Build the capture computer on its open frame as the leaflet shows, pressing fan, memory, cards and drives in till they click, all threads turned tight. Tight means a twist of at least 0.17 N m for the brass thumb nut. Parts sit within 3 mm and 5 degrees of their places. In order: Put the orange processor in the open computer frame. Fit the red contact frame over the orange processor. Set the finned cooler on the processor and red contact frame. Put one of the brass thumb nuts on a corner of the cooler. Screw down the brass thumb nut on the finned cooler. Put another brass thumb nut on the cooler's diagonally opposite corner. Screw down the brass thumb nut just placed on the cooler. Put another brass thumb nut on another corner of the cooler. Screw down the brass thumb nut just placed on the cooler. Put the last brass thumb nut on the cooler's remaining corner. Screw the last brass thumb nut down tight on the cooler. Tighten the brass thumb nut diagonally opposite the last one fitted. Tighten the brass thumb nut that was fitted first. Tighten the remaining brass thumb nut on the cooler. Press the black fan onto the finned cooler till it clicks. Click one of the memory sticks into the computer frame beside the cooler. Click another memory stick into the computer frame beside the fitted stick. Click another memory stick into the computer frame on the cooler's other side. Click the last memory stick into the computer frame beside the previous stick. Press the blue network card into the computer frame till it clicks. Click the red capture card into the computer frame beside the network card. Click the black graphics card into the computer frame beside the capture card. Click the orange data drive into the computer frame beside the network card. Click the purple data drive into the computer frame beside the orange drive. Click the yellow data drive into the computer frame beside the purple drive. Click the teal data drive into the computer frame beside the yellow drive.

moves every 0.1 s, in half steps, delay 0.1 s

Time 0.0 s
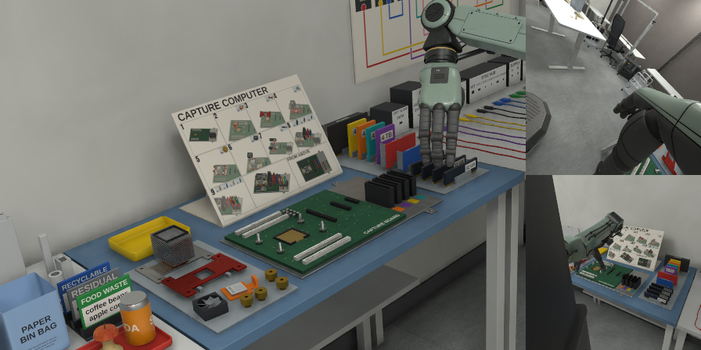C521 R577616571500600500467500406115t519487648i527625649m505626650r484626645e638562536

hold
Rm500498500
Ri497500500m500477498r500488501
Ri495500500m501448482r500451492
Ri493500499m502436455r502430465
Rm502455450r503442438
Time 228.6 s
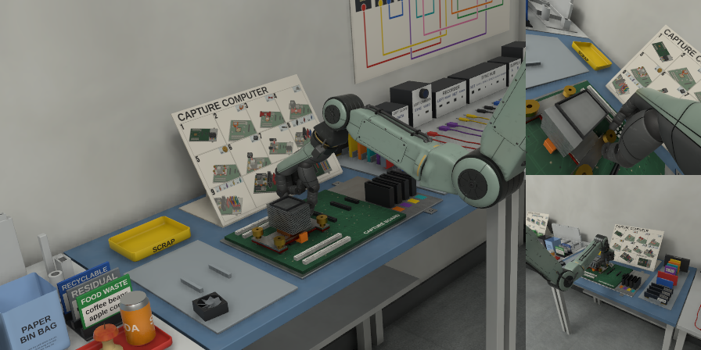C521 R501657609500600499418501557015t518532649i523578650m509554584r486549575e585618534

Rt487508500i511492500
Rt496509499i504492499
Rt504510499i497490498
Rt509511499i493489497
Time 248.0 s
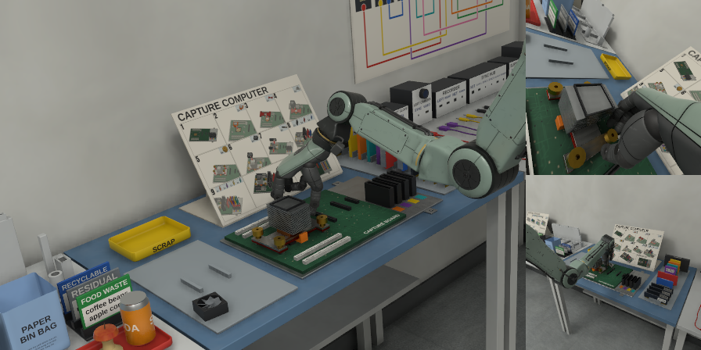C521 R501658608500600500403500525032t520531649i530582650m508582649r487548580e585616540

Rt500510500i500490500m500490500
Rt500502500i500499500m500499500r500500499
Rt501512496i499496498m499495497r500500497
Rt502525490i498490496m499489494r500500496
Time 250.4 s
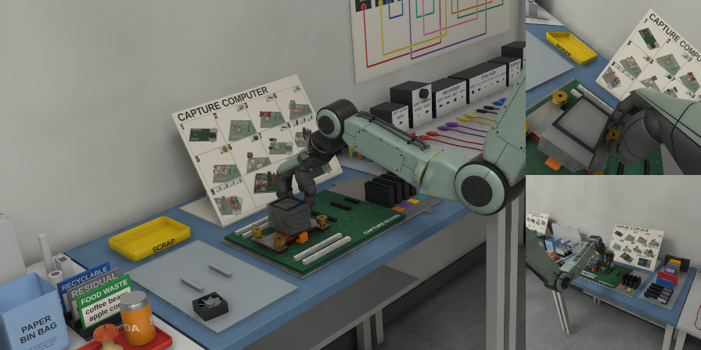C521 R501658608500600500437500577012t515542647i531572648m508575649r487552567e585619530

R500496503501534498500t509522492i498491497m500488495
Rt504508498i499497499m500496499
R503498503500502500500t501500500i500501500m499500500
R503498503500494500500t501500500m499500500
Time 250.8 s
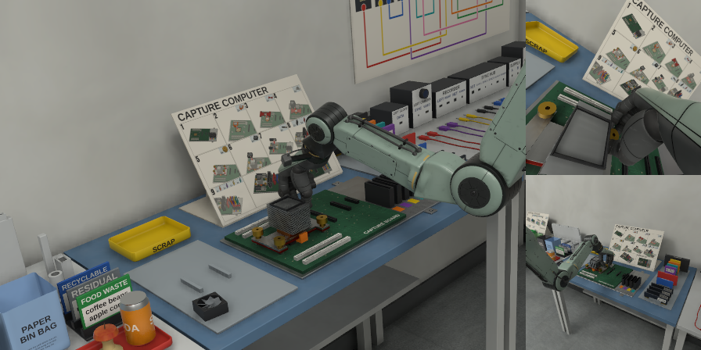C521 R500658608500600500454500589013t513541647i531571648m508575649r487552567e583619529

R503498503500492500500t501500500i500502500m500501500
R502498501500492500500t501500500
R502500501500492500500t501498500i500502500m500503500
R500500500500492500500t502493500i499506500m500505500r500498503
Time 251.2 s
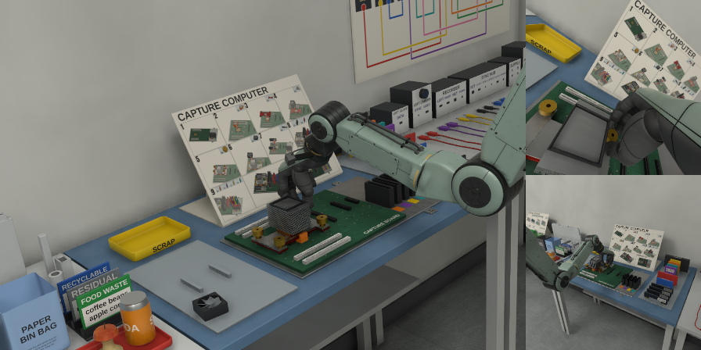C521 R501657608499600500449500586018t514538648i532574649m508576649r487552567e584619529

R501500498500488500500t504492500i499509501r500497507
R501500498500478500500t504495501i499506501r500497508
R500502500500470500500i500501501m501500501r500498507
R502500501500466500500r500499505
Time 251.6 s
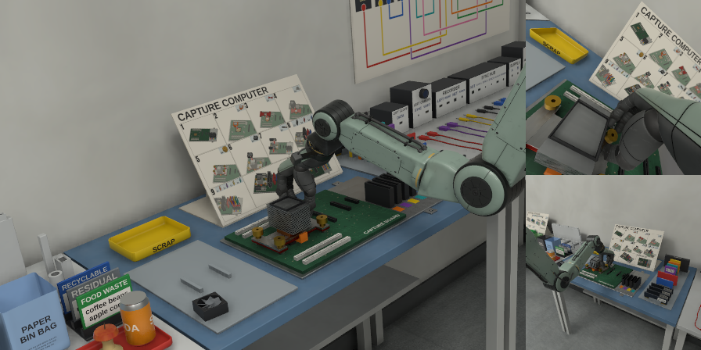C521 R501657608500600500440500580032t518531648i531582649m508581649r487549574e585619530

R500500500500464500500t501500500r500500504
R500500500500464500500
R500500500500464500500m500501500
R502498501499464502500
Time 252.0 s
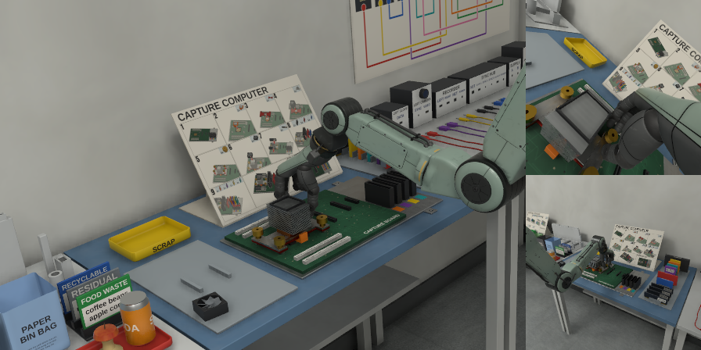C521 R501658608500600500421500561031t519531648i531581650m509581650r487548579e586619532

R502498501499464502500t500501500i500499500m500498500
R502500501500468500500t500504500i500495500m500494500
R500500500500472500500t500508500i500492500m500490500
R500500500500480500500t500510500i500490500m500494500
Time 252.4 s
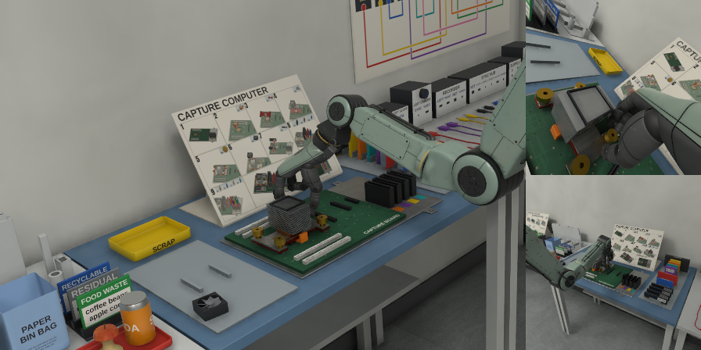C521 R501658608500600500407500538028t519532648i531579650m509579650r487548580e586617537

R500500500498488499500t500509500i500495500m500499499
R501502498498492499500t501504499i499498499m499495498
R500502500500492500500t502516494i498492496m499489495r500500497
R500500500500492500500t503522491i498487495m499485494r500500496
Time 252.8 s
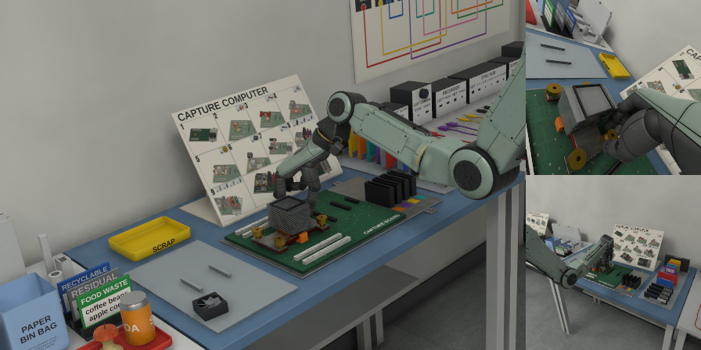C521 R501658608500600500404500527017t519538649i531574650m508575650r487548580e585616539

R500500500499492502500t502524491
R500500500499498502500r500500497
R500498500500506500500r500500497
R500498500500510500500r500500497
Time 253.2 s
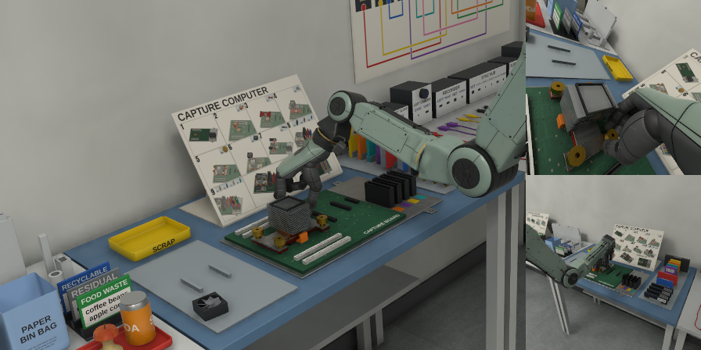C521 R501658608499600500402499522015t520539648i531572649m508573650r487549575e585615540

R500500500500512500500r500501497
R500498500500520500500t502522492r500501497
R500498500500532500500t503526491i497488496m499486494r500501497
R500500500500536500500t504529489i497487495m499484493r500501497
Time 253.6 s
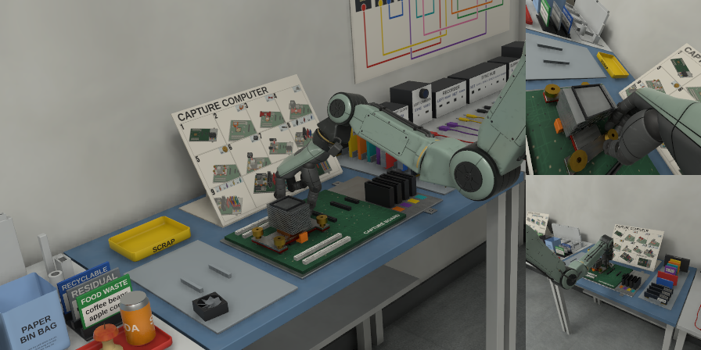C521 R501658608500600500405500532015t519539648i531572649m508573650r487549571e585617538

R500498500501536498500t505532487i497486495m499482492
R502498501501538498500t506532487r500501498
R502500501500538500500m499481491r500501499
R502500501500536500500t508532487m499480491
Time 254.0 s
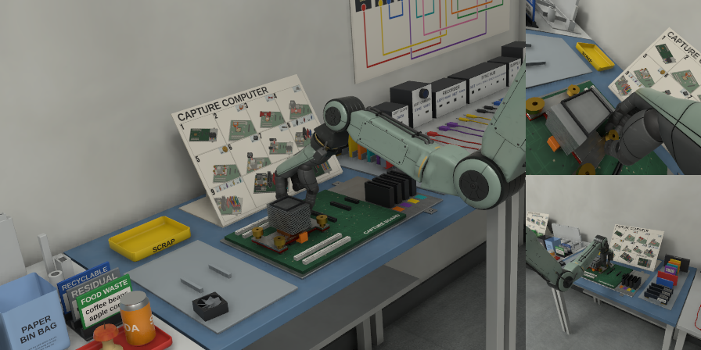C521 R500658608500600500418500557013t516539648i531569649m508574650r487551568e586619533

R504498501500536500500
R504498501500538500500
R504500501501538498500
R503500500501538498500t512531487i497490496m497478490
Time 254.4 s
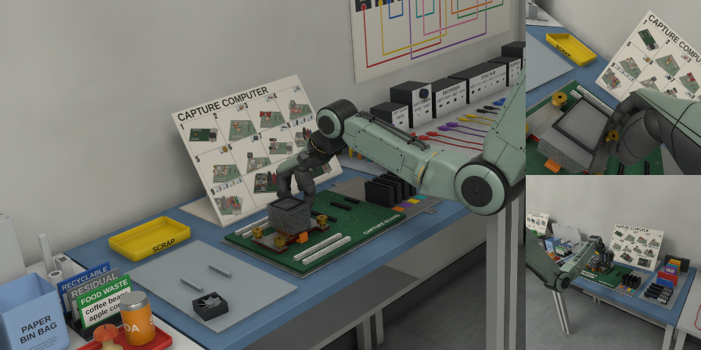C521 R500658608499600500437499577012t514540647i531568648m510575651r487551568e585619530

R503498503498534499500
R503498503498522499500t515530488
hold
Rt517531488
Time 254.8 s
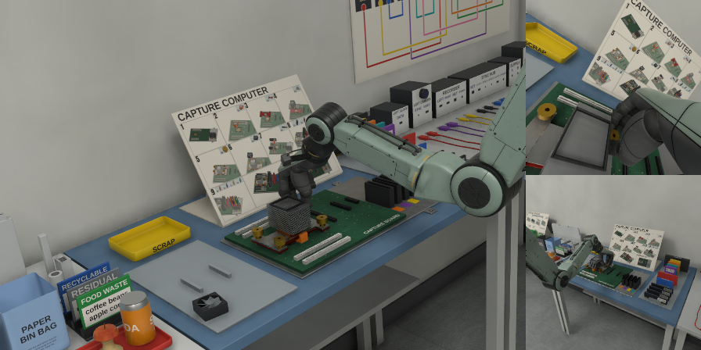C521 R500658608499600500456499590011t512541647i531568648m509575651r487551568e583619529

hold
R502500501500500500500
Rt517531487m498478489
hold
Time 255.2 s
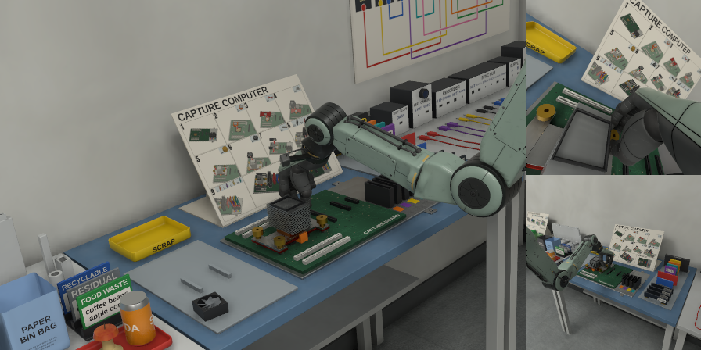C521 R500658608499600500456499590012t513541647i531568648m509575651r487551568e583619529

R502500501t518531487
R500500500500500500500
hold
hold
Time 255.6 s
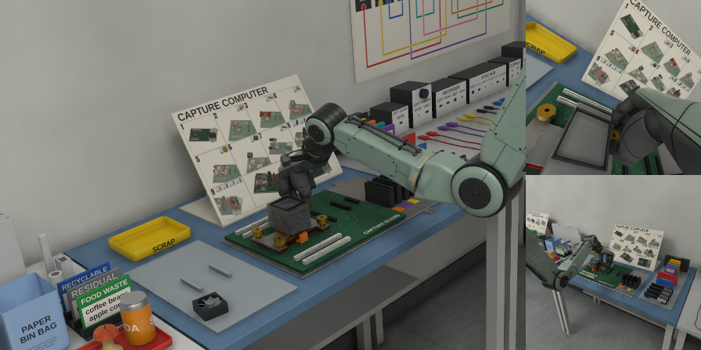C521 R500658608499600501455499589012t515540647i531568648m508575651r487551568e583619528

hold
Rt516530488m499479490
Rt508515496i499495498m499490496
Rt499500500i500501500m499500500
Rt500499500m500501500
hold
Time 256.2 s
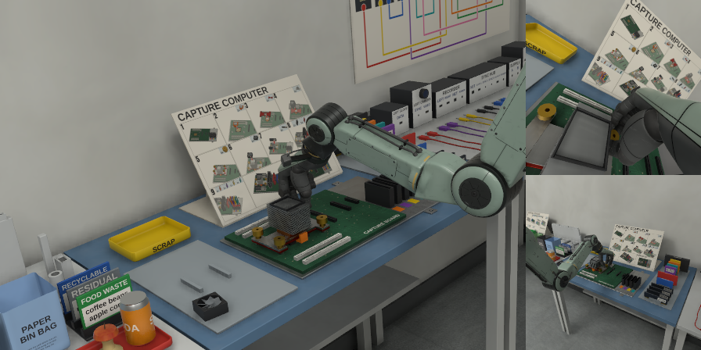C521 R500658608499600501455499589015t514539648i531569649m507576651r487551568e583619528

Rt502500500i500501500
Rt502499500i500502500m500501500
Rt502495500i500506500m500505499r500499501
Rt504492500i500511501m500508499r500498506
Ri499512501m500505499
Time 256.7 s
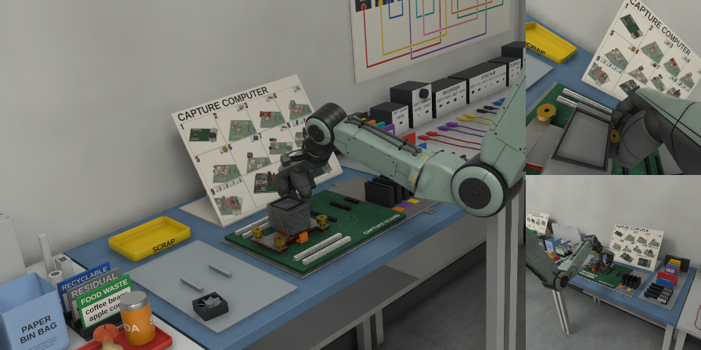C521 R500658608499600501455499590023t516535648i531574649m508580650r487551568e583619528

Rt503497501i500506501m500501500r500499507
R502486501498502499500i500501500r500499506
R504462501r500499505
R504436498500500497500i500499500m500499500r500500503
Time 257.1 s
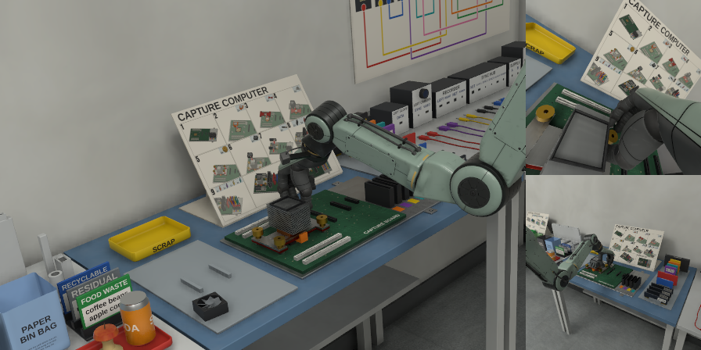C521 R500655608499600500456500590033t519530649i531582650m508582650r487548577e583619529

R505416491501496498500
R508410475501488498500r500500501
R513420456503480497500
R517440442507472495500
